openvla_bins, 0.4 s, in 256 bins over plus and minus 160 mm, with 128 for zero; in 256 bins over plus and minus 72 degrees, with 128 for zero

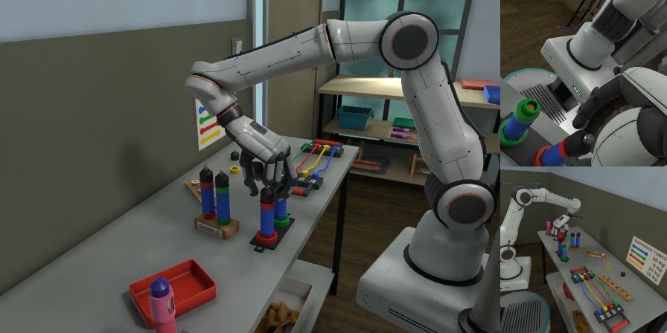R 40 59 904, 1 92 40, 95 12 -29, 41, tips 21 35 177, 34 97 178, 9 97 178, -14 58 89, -31 56 81. Base. Camera 567, -1 -91 -41

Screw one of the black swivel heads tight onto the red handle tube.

128 129 127 128 52 94 77 128 128 128 128 128 128 128 128 128 128 127 130 128 128 130 128 128 128
